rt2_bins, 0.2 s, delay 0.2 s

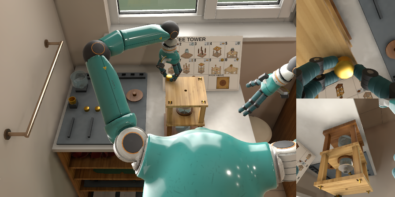R 328 -171 1133, 14 53 -84, -97 24 0, 126, tips 0 -75 146, 12 74 147, -12 74 147. L 456 140 1108, 1 -1 -100, 42 91 0, 18, tips 0 18 145, 12 -18 146, -12 -16 146. Base. Camera -471 95 1971, 67 10 -74, 11 -99 -4

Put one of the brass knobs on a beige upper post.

0 128 128 128 128 128 128 0 128 128 128 128 128 128 128 128 128 128 128 128 128 128 36 249 128 128 128 128 128 128 128 128 128 128 128 128
